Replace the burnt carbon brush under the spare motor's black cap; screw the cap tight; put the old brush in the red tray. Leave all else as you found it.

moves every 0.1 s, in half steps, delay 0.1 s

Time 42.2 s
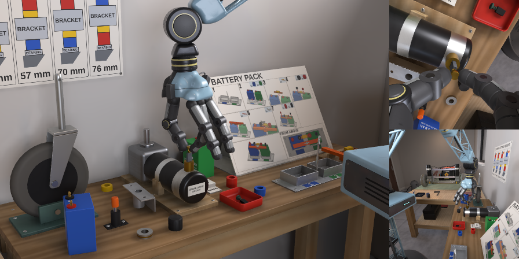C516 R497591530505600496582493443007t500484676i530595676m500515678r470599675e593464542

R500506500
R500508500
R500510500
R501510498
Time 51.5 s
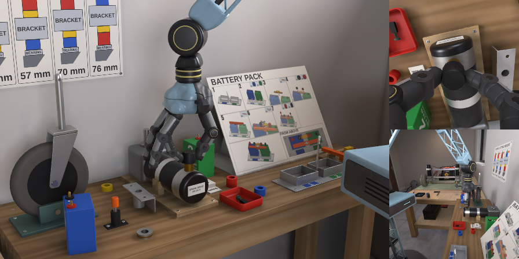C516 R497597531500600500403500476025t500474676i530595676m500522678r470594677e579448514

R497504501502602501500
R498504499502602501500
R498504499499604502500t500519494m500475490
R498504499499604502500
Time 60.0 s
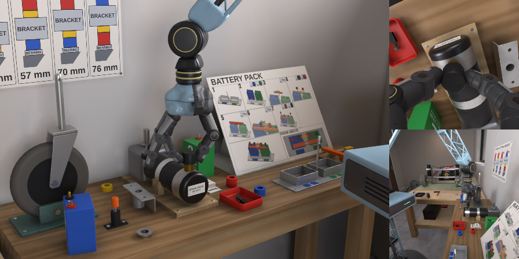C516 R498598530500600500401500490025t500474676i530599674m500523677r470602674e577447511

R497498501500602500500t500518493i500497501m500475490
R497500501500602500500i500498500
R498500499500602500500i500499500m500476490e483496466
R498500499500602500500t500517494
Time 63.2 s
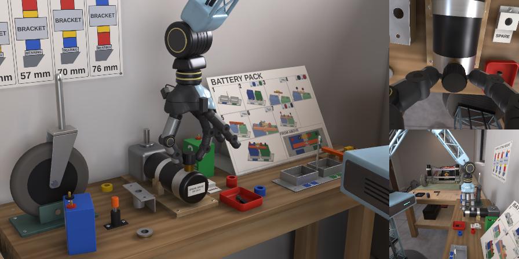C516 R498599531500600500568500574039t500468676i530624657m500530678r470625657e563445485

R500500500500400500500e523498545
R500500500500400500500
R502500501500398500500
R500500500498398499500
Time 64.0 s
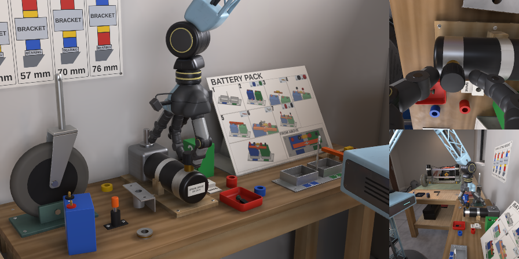C516 R497598531500600500436500577039t500468676i530625657m500530678r470625657e571445500

R499500502500398500500
R501500498498398499500
R501500498498400499500
R502502501500400500500
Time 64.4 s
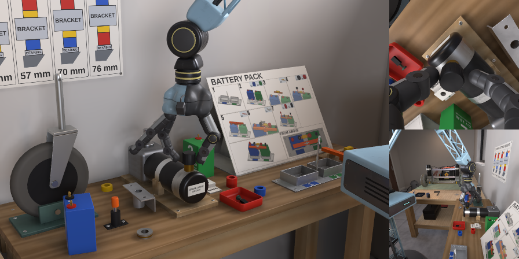C516 R497598530500600500401500512039t500468676i530625657m500530678r470625657e575447508

R500500500499400502500
R501500498500398500500
R502500501500400500500
R501500498500402500500
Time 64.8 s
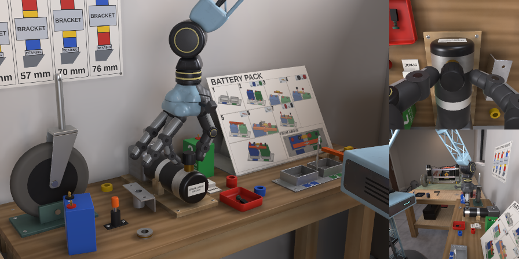C516 R497599530500600500420500440039t500468676i530625657m500530678r470625657e580449517

R501500498500404500500e523524550
R502500501500404500500
R501500503500404500500
R502500501500404500500
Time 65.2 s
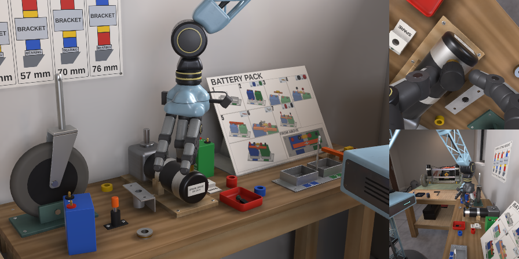C516 R497598530500600500481500402039t500468676i530625657m500530678r470625657e585454527

R500500500500404500500
R502500501500406500500
R502500501500408500500
R500500500500408500500
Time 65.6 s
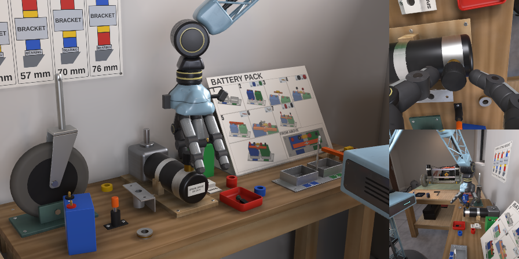C516 R498598530500600500550500414039t500468676i530625657m500530678r470625657e590460537

R500500500500408500500
R500500500500414500500t500503500m500498500
R500500500500428500500t500507500m500494500
R502500501500448500500t500510500m500491500
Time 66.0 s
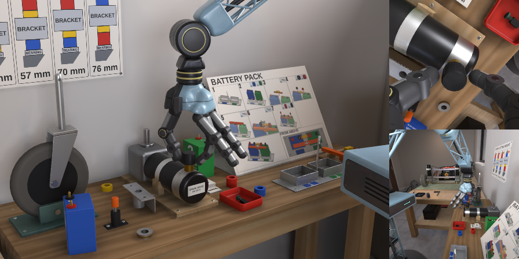C516 R498598530500600500593500464038t500468676i530625657m500530678r470625657e594467545

R500502500500476500500t500505500m500489500
Rt500501500m500500501
R500500500t500508497i500498502m500489496r500497503
Rt500516494i500495505m500476490r500493506
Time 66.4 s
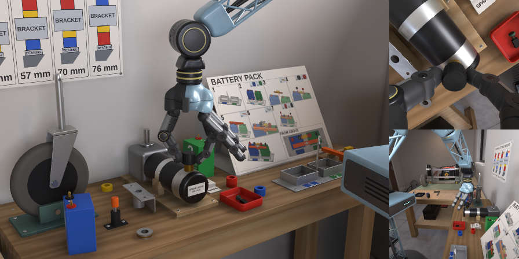C516 R498598530500600500599500487027t500474676i530625657m500525679r470625657e595469548

R500500500500512500500t500523490i500492507m500466483r500493506e500500500
R500500500500534500500t500522491i500492507m500467485r500492506
R500500500500558500500t500523491i500492506m500466485r500492506
R501498498500578500500i500492506r500492506
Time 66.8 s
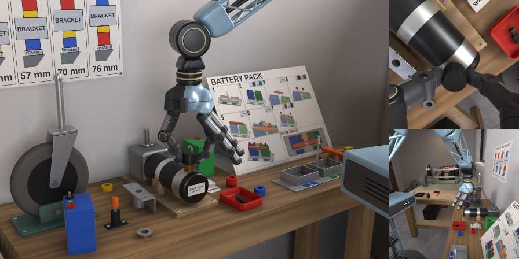C516 R498599530500600500597500476024t500476675i530618663m500523677r470617663e594469547

R501498498500590500500i500493505r500492505
R501500498500594500500i500493504r500492505
R501498498500594500500i500496502r500492505
R501498498500594500500i500496502m500467485r500492505
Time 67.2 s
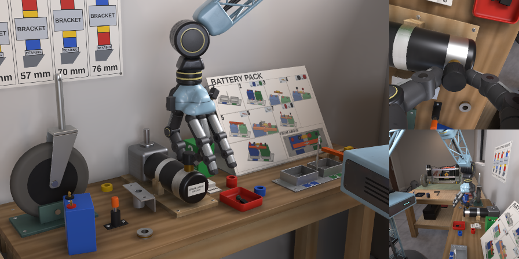C516 R498599530500600500557500418024t500475675i530607671m500523678r470606671e590460536

R499500497500596500500i500494503
R499500497500596500500i500493504e479476460
R499498497500596500500
R499500497500598500500i500495502
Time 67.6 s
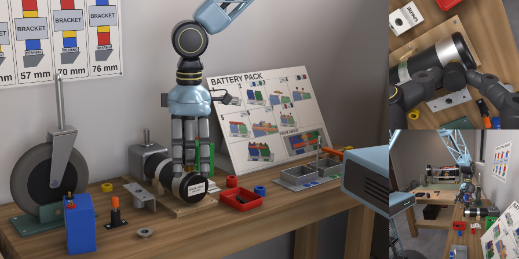C516 R498599530500600500498500400024t500475675i530602673m500523678r470600675e586455529

R499500497500598500500
R499500497500596500500
R497500497500596500500i500498501
R497500497500598500500
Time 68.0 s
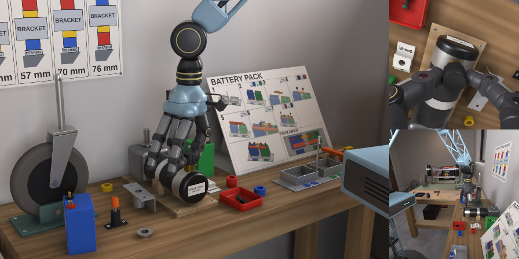C516 R498599531500600500432500427024t500475675i530596675m500523678r470599675e582451520

R496500499500600500500
R496500499500600500500
R496500499500602500500
R496500499500602500500
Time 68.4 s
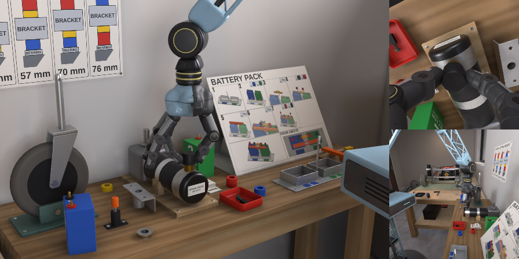C516 R498599531501600500400501493024t500475676i530595676m500522677r470599675e577448511

R496500499500602500500
R498500499500602500500
R498500499502602501500
R497500501502602501500
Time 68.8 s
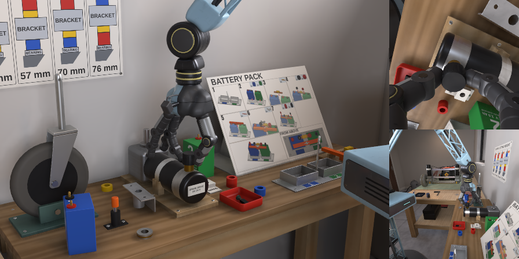C516 R498599531501600500423501564024t500475676i530595676m500523677r470599675e572446502

R497500501500602500500
R497500501500602500500
R497500501502600501500
R497500501502600501500e483500467
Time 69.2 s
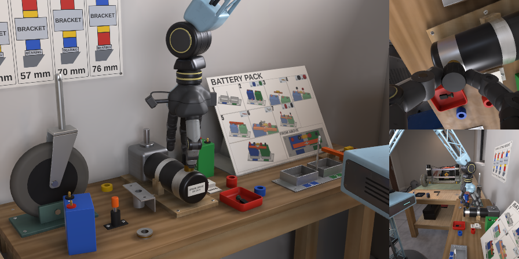C516 R498599530501600499489501599024t500475676i530595676m500523677r470599675e567445494

R498500499500602500500
R499500502500602500500
R499500502500594500500
R499500502500576500500
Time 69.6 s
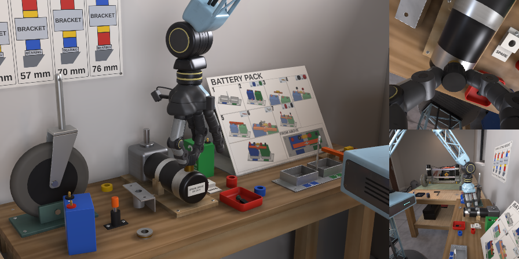C516 R498599530500600500561500580024t500475676i530595676m500523678r470599675e564445486

R499500502500558500500
R500500500500550500500
R500500500500550500500
R500500500501550498500
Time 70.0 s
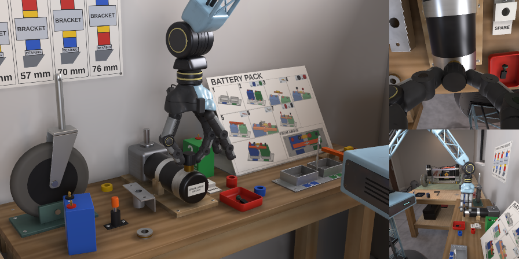C516 R498599530500600499591500542024t500475676i530595676m500523678r470599675e561446481

R500500500501550498500
R500500500500552500500
R502500501500552500500
R502500501500552500500
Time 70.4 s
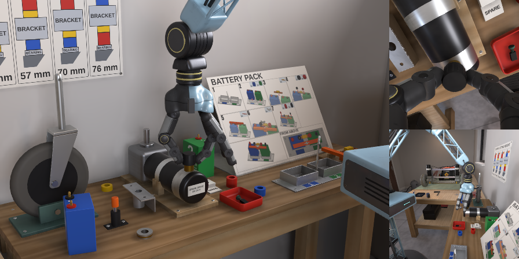C516 R498599530500600500600500505024t500475676i530595676m500523678r470599675e558446477

R500500500500544500500
R501500503500526500500
hold
hold
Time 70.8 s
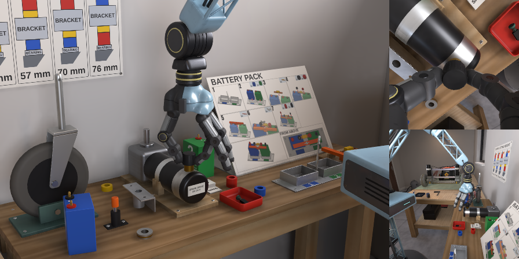C516 R497599530500600500597500476024t500476675i530595676m500523678r470599675e556447473

R502500501500500500500
hold
hold
R501500503
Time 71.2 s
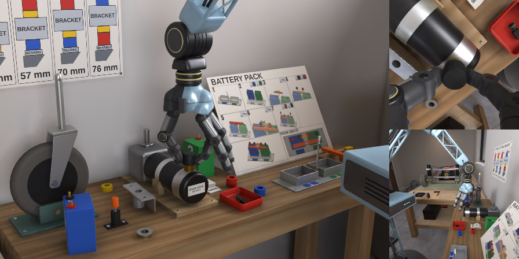C516 R497599529500600499597500477024t500476675i530595676m500523678r470599675e556447473

R500500500500500500500
hold
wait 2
R503500503500504500500t500518493m500472488
R503500508502508501500t500507498m500489497
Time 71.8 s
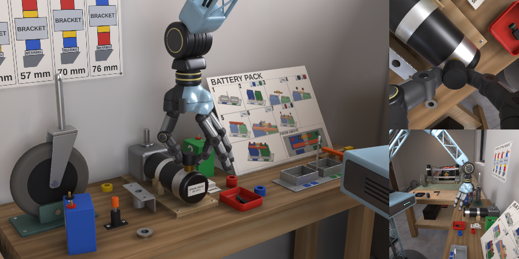C516 R497599529500600499597499477024t500476675i530595676m500523678r470599675e556447473

Rt500499500m500500501
Rm500501500
hold
R501498503t500500499m500500499
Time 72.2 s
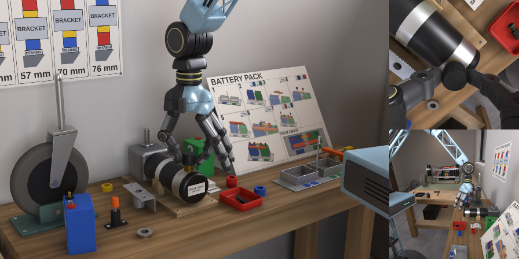C516 R498599530500600500597500474028t500473676i530595676m500525678r470599675e556447473

R502488501t500498499m500501499
R502474501t500494500i500508496m500506500r500507496
R501450498t500489500i500517491m500510500r500514491
R501430498t500488500i500522486m500511500r500514491
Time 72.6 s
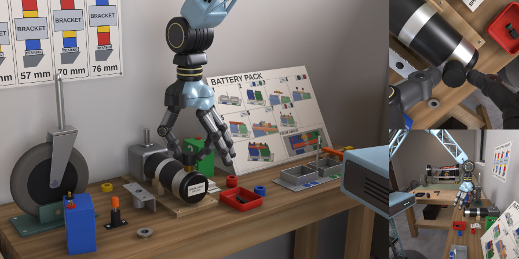C516 R498595531500600500597500474036t500470676i530599674m500529678r470603673e557446472

R500416500t500488500m500511500r500514490
R502416501t500489500i500513490m500511500r500513490
R500434500t500491500i500508493
R500456500i500506495r500506495
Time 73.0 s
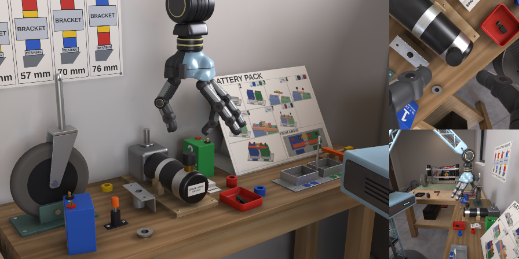C516 R498578530500600500597500474063t500456676i530620660m500542678r470621661e566440468

R500480500t500497500
hold
hold
hold
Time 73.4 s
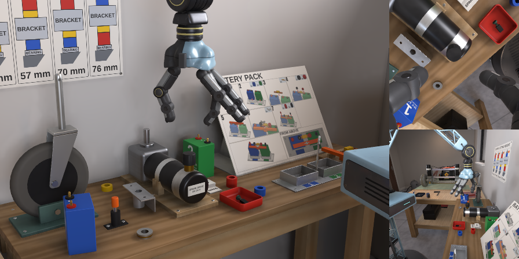C516 R498574530500600500597500474069t500453676i530625657m500545678r470625657e569438467

hold
hold
hold
hold
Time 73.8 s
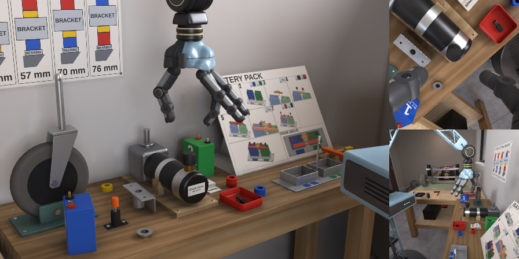C516 R498574530500600500597500474069t500453676i530625657m500545678r470625657e569438467

hold
hold
hold
hold
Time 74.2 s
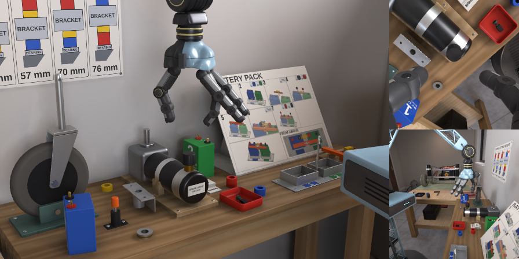C516 R498574530500600500597500474069t500453676i530625657m500545678r470625657e569438467

done
